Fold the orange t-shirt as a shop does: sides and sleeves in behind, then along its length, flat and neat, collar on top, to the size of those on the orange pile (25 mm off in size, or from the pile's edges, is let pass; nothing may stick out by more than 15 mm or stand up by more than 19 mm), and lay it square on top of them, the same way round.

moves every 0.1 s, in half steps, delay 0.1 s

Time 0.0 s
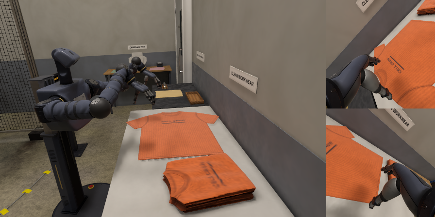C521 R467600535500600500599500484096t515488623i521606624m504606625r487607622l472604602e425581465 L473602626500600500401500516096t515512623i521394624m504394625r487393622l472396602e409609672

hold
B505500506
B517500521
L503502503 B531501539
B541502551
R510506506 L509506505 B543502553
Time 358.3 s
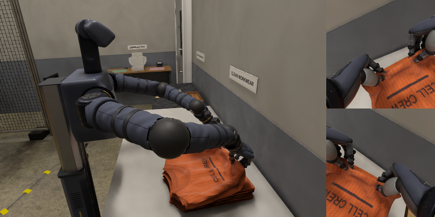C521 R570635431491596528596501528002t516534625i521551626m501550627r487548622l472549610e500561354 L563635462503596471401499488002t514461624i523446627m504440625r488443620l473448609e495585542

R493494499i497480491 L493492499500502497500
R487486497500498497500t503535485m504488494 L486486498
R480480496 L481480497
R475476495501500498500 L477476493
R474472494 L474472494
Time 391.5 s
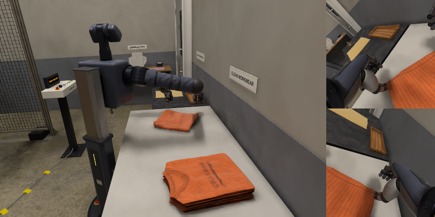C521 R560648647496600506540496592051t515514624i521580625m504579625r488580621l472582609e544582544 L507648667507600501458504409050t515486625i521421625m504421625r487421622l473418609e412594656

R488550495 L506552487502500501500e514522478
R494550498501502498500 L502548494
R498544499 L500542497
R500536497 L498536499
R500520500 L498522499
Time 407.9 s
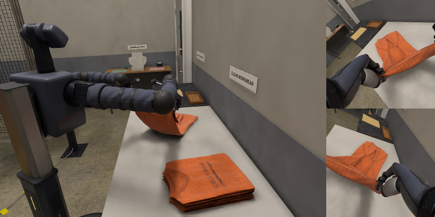C521 R505613535484599502541505591000t517535624i520550626m508547626r487547622l472549609e496566432 L456613554512599488459494409000t516465625i522450626m503451626r487453622l472451609e370568578

R492526469 L492528467499500502500
R491532464497496500500 L490532463
R491538461496496502500 L488536461497500500500
R490540463497498503500 L488542458496500502500
R488544461497498503500 L490546460
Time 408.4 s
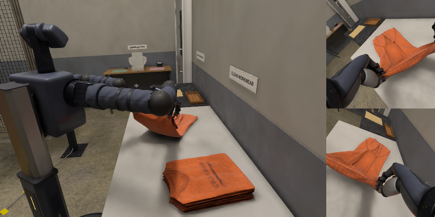C521 R503621526483599499539507592000t517535624i520550625m508547626r487547622l472549609e494564425 L454621546512598487459493409000t516465625i522450626m503451626r487453622l472451609e371573576

R490550460496498502500 L490550460496500502500e509526486
R490554460496498502500 L488552458e509532484
R490556460 L488554461496500502500e501558480
R491558461496500502500 L490558463496500502500e497570476
R490558465494500500500 L491560464496500502500e496572471
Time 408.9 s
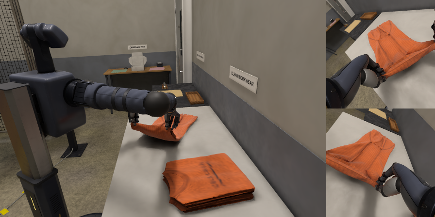C521 R500635515481598496537511592000t517535624i520550625m508547626r487547622l472549609e491562418 L451635534510598484459489409000t516465625i522450626m503451626r487453622l472451609e373584571

R492558469494500500500 L492560467496500502500e490578465
R493560471496500502500 L493560471496500502500e487570468
R495558472496500502500 L494558474496500502500e486562467
R492554475 L492554475e486554470
R492548478497500500500 L492550478497500500500e486548470
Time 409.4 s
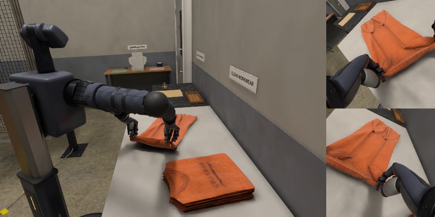C521 R498652506480598492537515592000t517534624i520550625m508547626r487547622l472549609e491563418 L449652526508598480460485410000t516465625i522450626m503451626r487453622l472451609e371604563

R494544479 L494544479e485544471
R494538485499500502500 L494538482e489534475
R495532488 L495532488499500502500e490528478
R498516493 L498518493e493518486
hold
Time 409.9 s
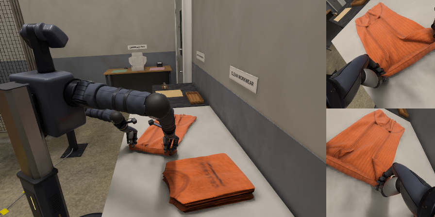C521 R497664501479597490537517591000t517534625i520550625m508547626r487547622l472549609e492565420 L447664520507597478460483410000t516465625i522450626m503451626r487453622l472451609e367614555

hold
hold
R500500500
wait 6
R498500499t502531487 L497500497i497519491
R498500496t501522491i500491496m497497497r499505501l499505501 L497500495t502477491i498511495m501502497r500494500l499494501
R498500493t499502498i501508500m496512500r499516501l498517502 L497500495t500497497i500490501m501486501r499485501l498484501
